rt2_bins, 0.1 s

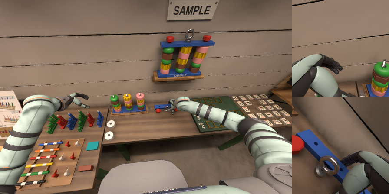R 516 -249 15, 2 0 -100, 100 0 2, 81, tips 12 -11 103, 17 89 104, 3 90 105. L 466 282 211, 21 -54 -82, -93 -36 0, 60, tips 13 -3 105, 18 -76 106, 4 -76 105. Base. Head -6 46. Camera 89 -8 634, 67 -7 -74, -10 -99 0

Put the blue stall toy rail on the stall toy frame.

0 130 128 128 128 128 128 19 128 136 130 128 120 130 128 123 128 128 128 128 128 128 128 62 128 128 128 128 128 128 128 128 128 128 128 128 128 128
